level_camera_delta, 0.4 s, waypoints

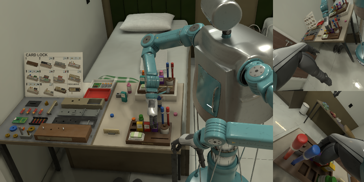R 6 980 1144, -2 100 -2, -16 -2 -99, 15, tips 15 32 124, 24 61 125, 7 61 125. L 125 810 743, 0 100 0, 72 0 -69, 96, tips 15 12 123, 21 -106 124, 4 -106 125. Base. Camera 1854, -5 55 83, 100 9 0

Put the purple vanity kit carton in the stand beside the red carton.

R500500500500500500497t500501500i500499500m500499500 L500500500
